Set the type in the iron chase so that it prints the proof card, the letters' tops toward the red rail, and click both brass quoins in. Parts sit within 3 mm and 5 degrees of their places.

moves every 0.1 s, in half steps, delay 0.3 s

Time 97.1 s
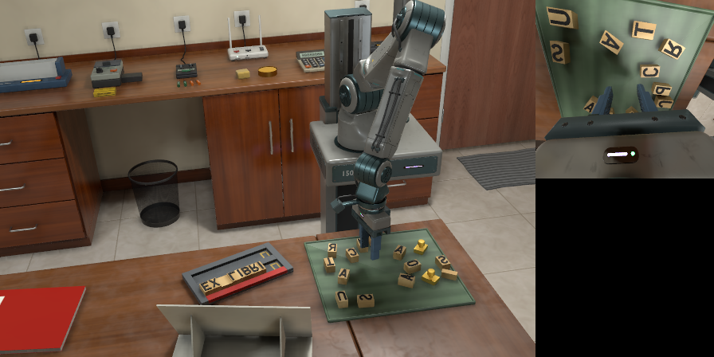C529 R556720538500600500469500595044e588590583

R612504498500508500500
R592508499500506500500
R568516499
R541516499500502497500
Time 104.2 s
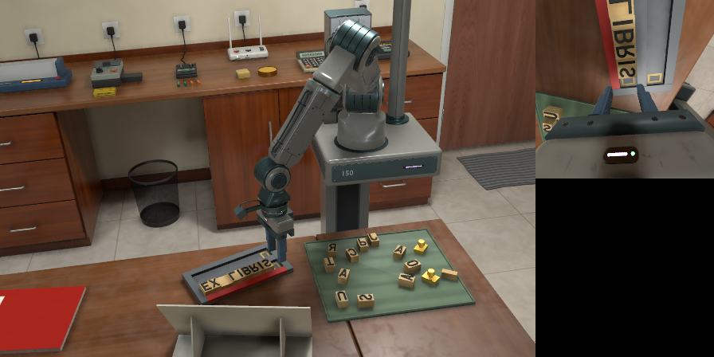C529 R497720543500600500456500590044e549594575

R611502517500514500500
R609504517500514500500
R594508515501512499500e563494514
R573516512501508499500e548504503
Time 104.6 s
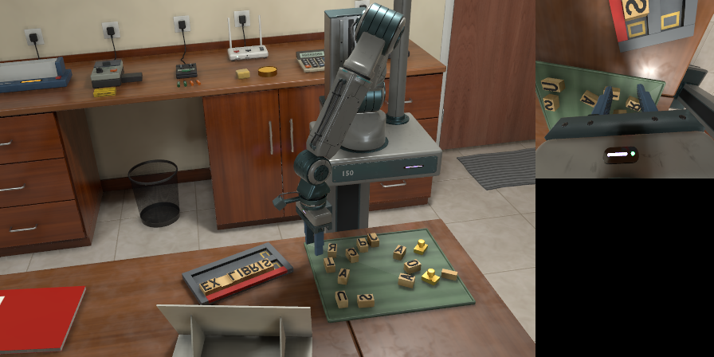C529 R522720546500600500466500594044e563588579

R544516508e527506500
R519508503500502500500e508502500
hold
hold
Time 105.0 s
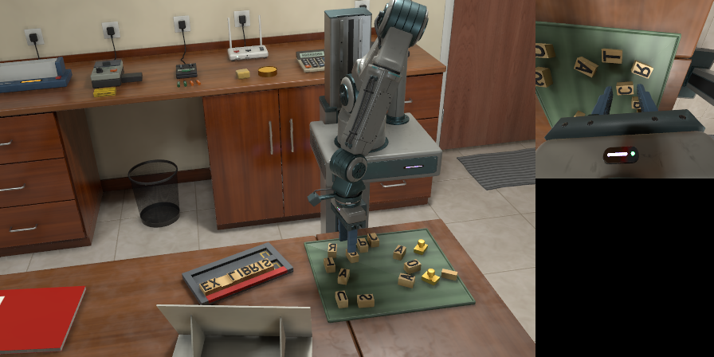C529 R540722549500600500473500596044e573588581

hold
R496502499
R493506499
R494510500
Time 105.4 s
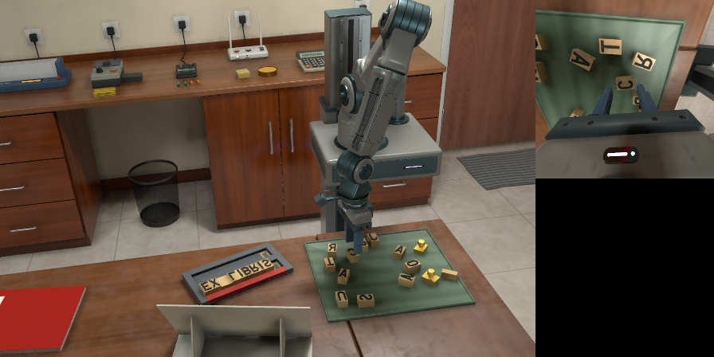C529 R541723549500600500474500596044e574588581

R499514501
R500520500
R500526500
R500522500
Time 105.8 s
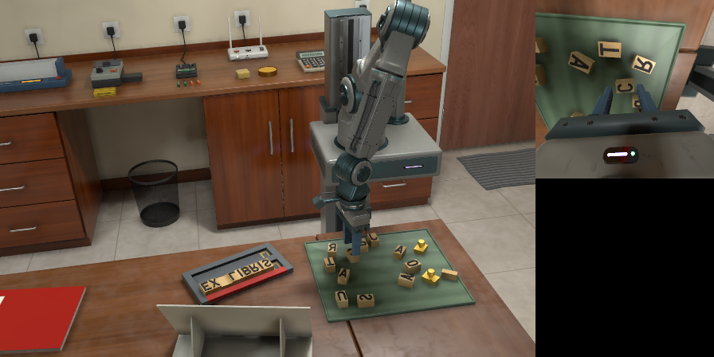C529 R540725549500600500474500596044e572589579

R500512500
R500506500
hold
hold
